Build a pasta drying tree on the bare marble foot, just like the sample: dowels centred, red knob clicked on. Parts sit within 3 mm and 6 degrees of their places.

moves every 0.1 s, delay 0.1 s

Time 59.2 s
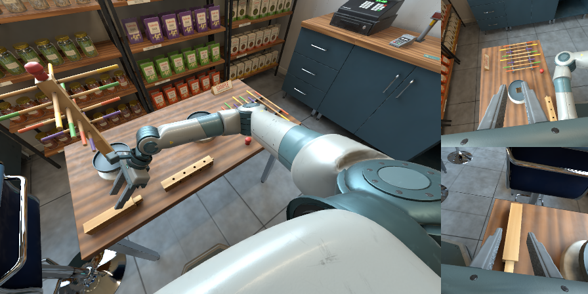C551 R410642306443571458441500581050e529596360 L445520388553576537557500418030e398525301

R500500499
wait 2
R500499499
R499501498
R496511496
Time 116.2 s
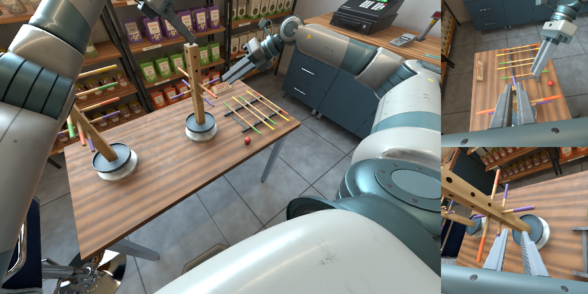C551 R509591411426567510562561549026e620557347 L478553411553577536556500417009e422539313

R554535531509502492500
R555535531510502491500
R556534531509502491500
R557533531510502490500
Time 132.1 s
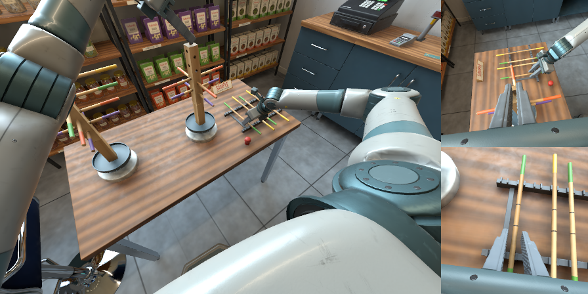C551 R537659423471587541582500558026e619572345 L478553411553577536556500417009e422539312

hold
hold
R499496498
R499485498
R499470497
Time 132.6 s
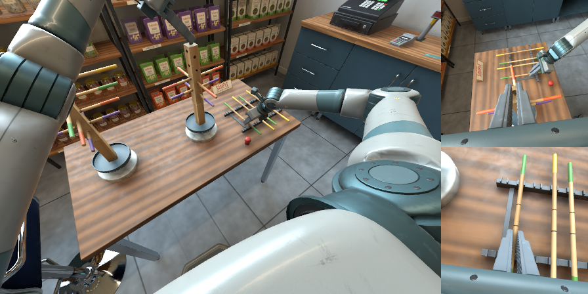C551 R537659423471587541582500558008e619572345 L478553411553577536556500417009e422539312

R498455489498500502500
R496447478495501504500
R495446463491501508500
R494448452488501510500
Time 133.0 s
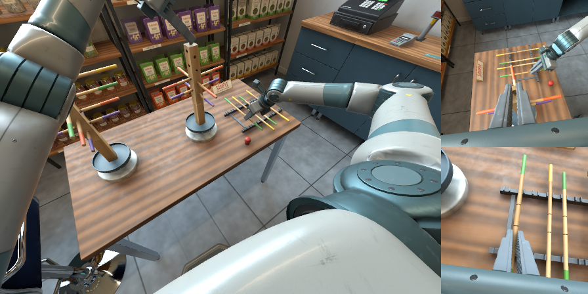C551 R536647421470587539582503557008e623567343 L478553411553577536556500417009e422539312

R494450445486501513500
R494451443485500514500
R494450443486500515500
R493449444486499516500
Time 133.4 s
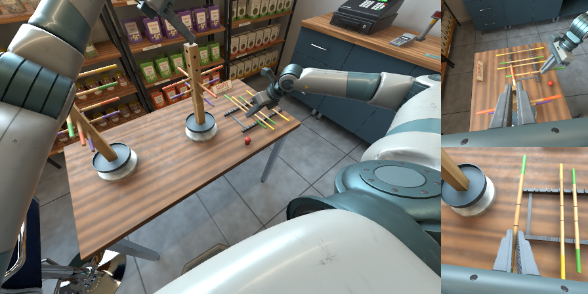C551 R535630404459587528581521554008e631559336 L478553411553577536556500417009e422539313

R491446446487499516500
R488445448488499516500
R485444449490499515500
R482443451492498514500
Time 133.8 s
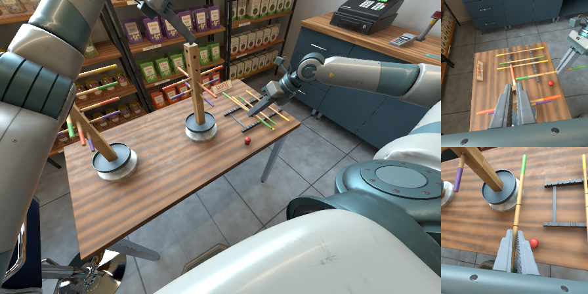C551 R532613386444581515575543550008e639551327 L478553411553577536556500417009e422539313

R478443452493498514500
R475444453493498513500
R471447456493498513500
R468450461494498512500
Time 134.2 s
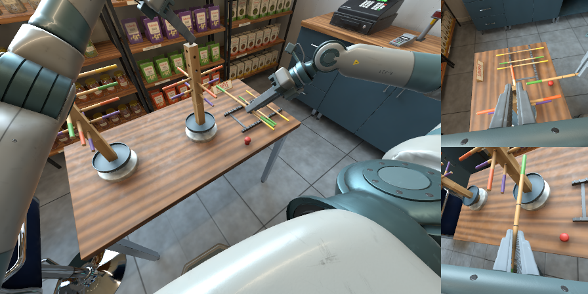C551 R525594370431572508567558546008e644545319 L478553411553577536556500417009e422539313

R469460473495498511500
R472471486496498509500
R476484501
R480492511
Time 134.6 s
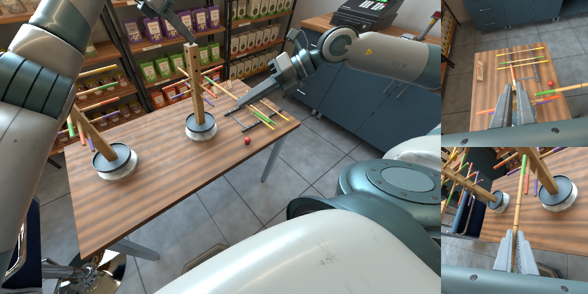C551 R515580361423564502558569544008e643545321 L478553411553577536556500417009e422539313

R486497512
hold
hold
hold
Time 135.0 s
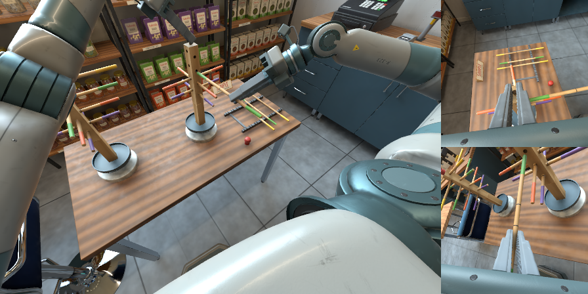C551 R510578364421562501556571543008e639549327 L478553411553577536556500417009e422539312

hold
R499498500500500500509
R499497502
R497497504
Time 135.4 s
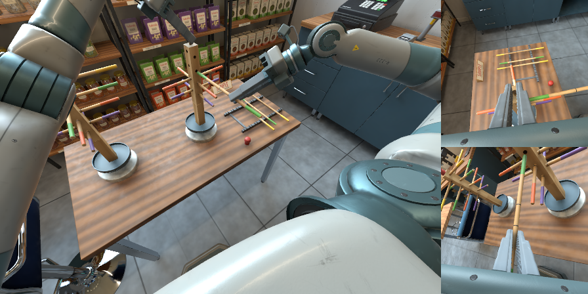C551 R510578364421562501556571543008e639549327 L478553411553577536556500417009e422539313

R495498506
R492499508
R490499510
R492498507
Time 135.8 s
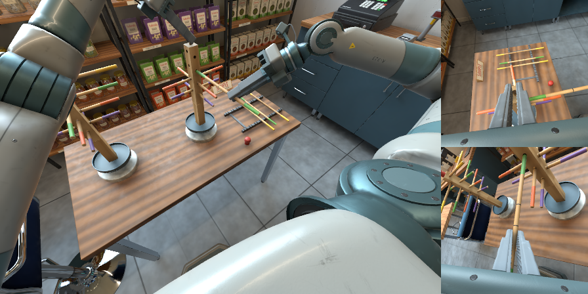C551 R509578366421562501556571543009e637550329 L478553411553577536556500417009e422539313

hold
hold
hold
hold
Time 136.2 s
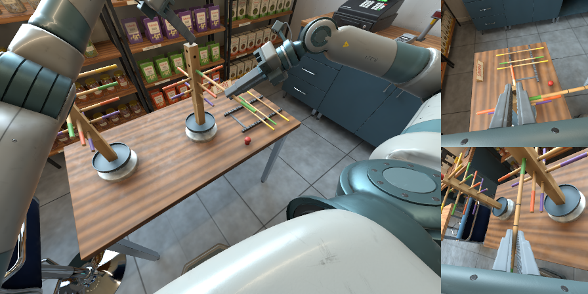C551 R507578368421562501556571543009e636551332 L478553411553577536556500417009e422539313

R491500509501500501500e492502511
R482501520
R472501532
R467501539501501500500
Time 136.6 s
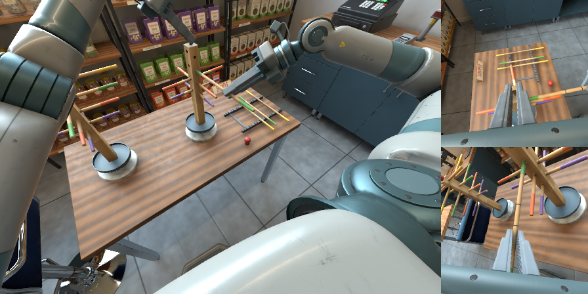C551 R505578371421561501555571544009e633552335 L478553411553577536556500417009e422539313

R464500544
R463499545
R463498544
R465498542501501500509e456507532
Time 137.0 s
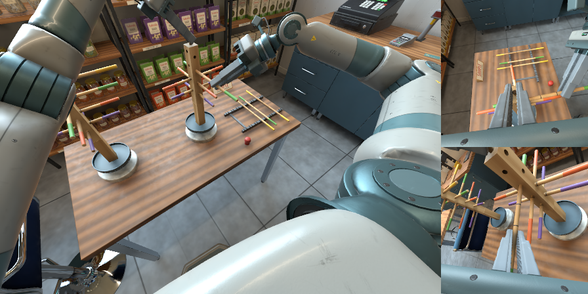C551 R494579386421561501555571544009e620557347 L478553411553577536556500417009e422539313

R470499535
R477498527
R486498515
R494498507
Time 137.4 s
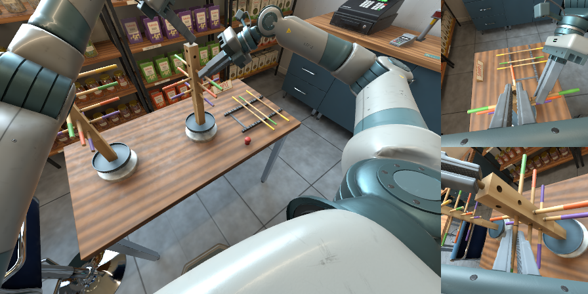C551 R483578399421561502556571544009e608559356 L478553411553577536556500417009e422539312

hold
hold
hold
hold
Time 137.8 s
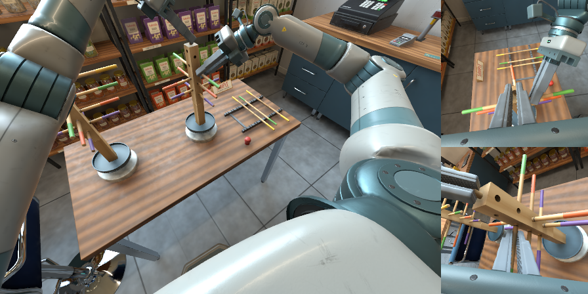C551 R482578401421561502556571544009e606559358 L478553411553577536556500417009e422539312

hold
R500499498500500500516
hold
hold
hold
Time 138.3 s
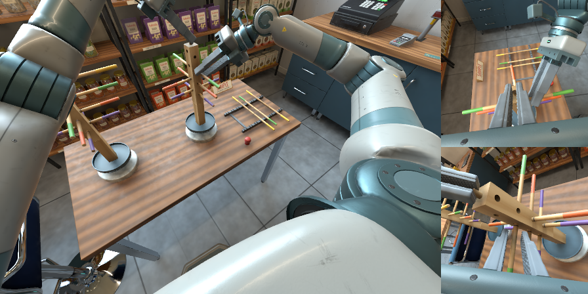C551 R482578401421561502556571544025e606559357 L478553411553577536556500417009e422539312

R504493498
R511483498
R519477499
R524477500501500499500
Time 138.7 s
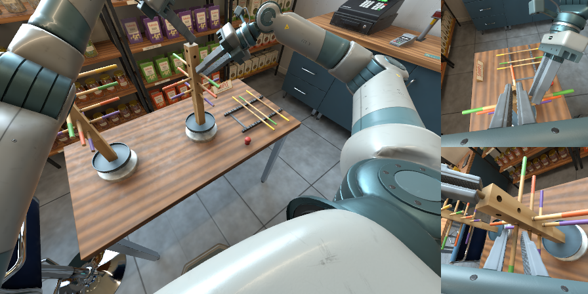C551 R484575401421561502556571544025e607558357 L478553411553577536556500417009e422539312

R530489504502500498500
R537504510504501496500
R544522516506501494500
R547534520507501493500
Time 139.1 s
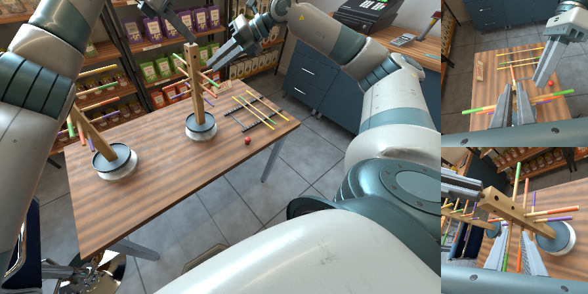C551 R495573403423563505558568545025e612556354 L478553411553577536556500417009e422539313

R548541522508501492500
R547544523508502491500
R547546523509502490500
R547547523509502489500
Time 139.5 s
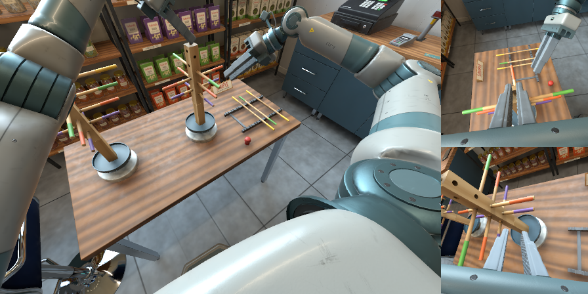C551 R511587411429569512564558550025e620557348 L478553411553577536556500417009e422539312

R548546523510502488500
R548545522510502487500
R549544522511501485500
R551544521510501485500
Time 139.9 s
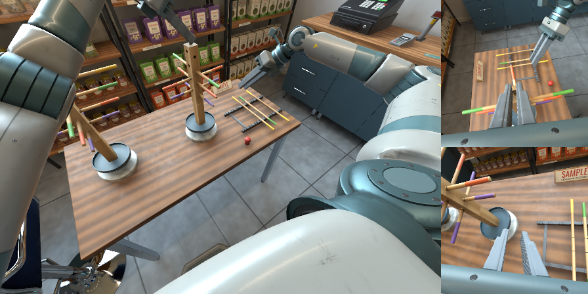C551 R527603419439577521572542554025e625558343 L478553411553577536556500417009e422539312

R552542522510501485500
R553542521510501485500e507499493
R553542521510501484500
R552542520509501485500
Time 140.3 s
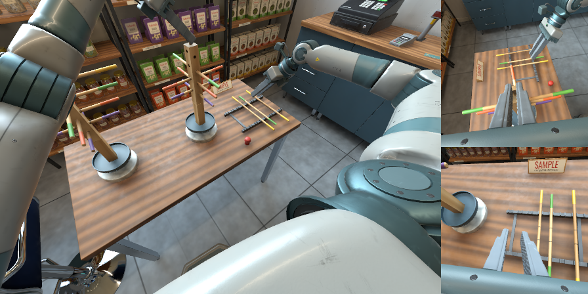C551 R545619427454583531579523558025e628558339 L478553411553577536556500417009e422539312

R547543520508501486500
R540545519507501487500
R528542517506501490500
R514536512
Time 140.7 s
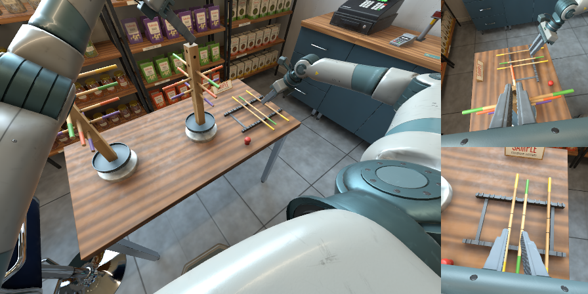C551 R561634434467586539581504558025e629560338 L478553411553577536556500417009e422539313

R504525507502500497500
R499513503
hold
hold
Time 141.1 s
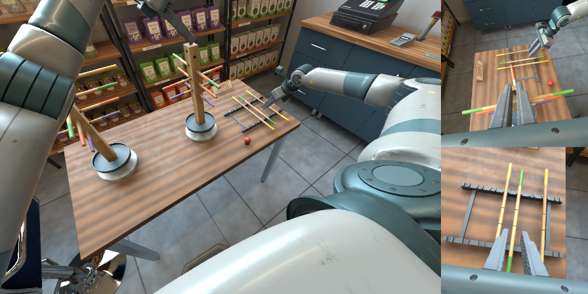C551 R563643437471587541581500558025e627563339 L478553411553577536556500417009e422539312

hold
R498510502
R495521505
R494532506500501500500
R494534506
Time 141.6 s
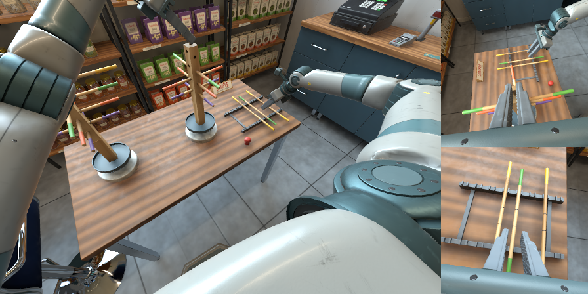C551 R562646438471587540581500558025e626565341 L478553411553577536556500417009e422539313

R496532504
R498526502
R499515500
hold
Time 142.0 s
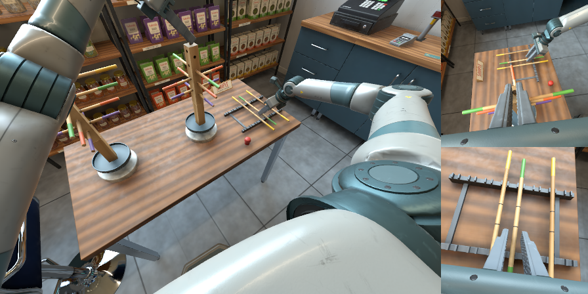C551 R561657440471587541582500558025e622570343 L478553411553577536556500417009e422539312

R499500499
hold
R499499499500500500474
hold
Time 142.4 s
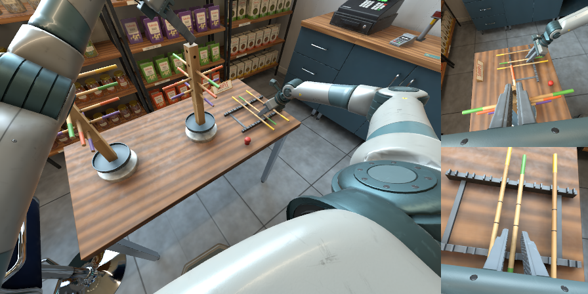C551 R561659440471587541582500558025e621571343 L478553411553577536556500417009e422539312

hold
hold
R500496499
R500487499
R500475499501499500500
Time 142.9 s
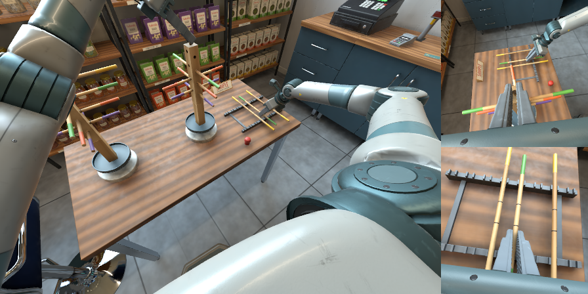C551 R561659440471587541582500558008e621571343 L478553411553577536556500417009e422539312

R498466499503496499500
R496462501505492499500
R492457505507486499500
R488451509509482499500
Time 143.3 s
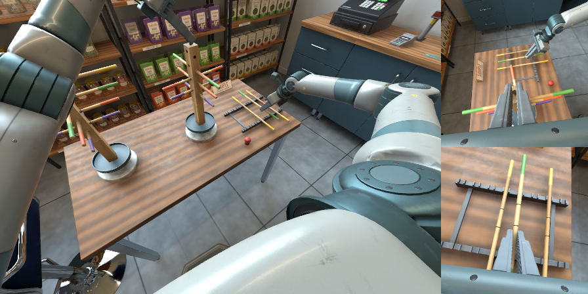C551 R560649441470585542578497562008e624568342 L478553411553577536556500417009e422539312

R483449511511480499500
R480449512512479498500e497489505
R478452512512478498500e494492507
R478453512512478498500
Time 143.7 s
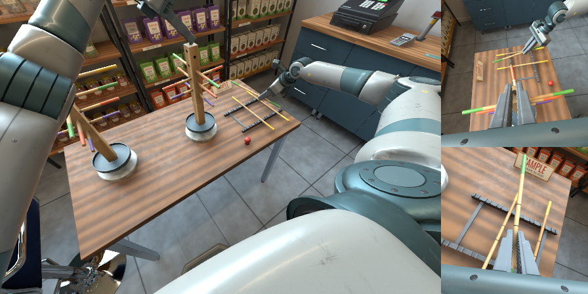C551 R555632445461581544562487578008e625564342 L478553411553577536556500417009e422539312

R478455510512479499500
R479456509512479499500
R480458506512479499500
R480459506512479498500
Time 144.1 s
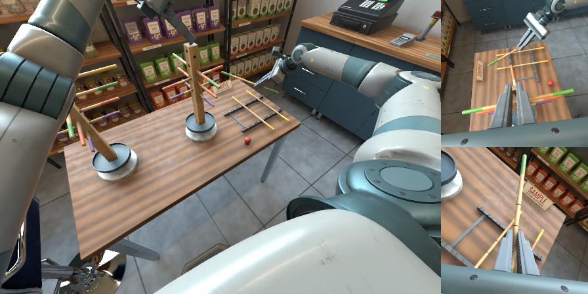C551 R548617449451575544540474588008e623562344 L478553411553577536556500417009e422539312

R481460504512479498500
R482461504512479498500
R485461503512479499500
R485463502512479499500
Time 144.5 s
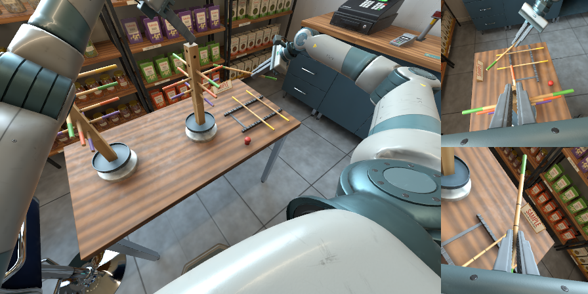C551 R542604451442571541517461591008e620561347 L478553411553577536556500417009e422539312

R486463502512479499500
R486463502513479499500
R487464502513479498500
R487464501513479498500
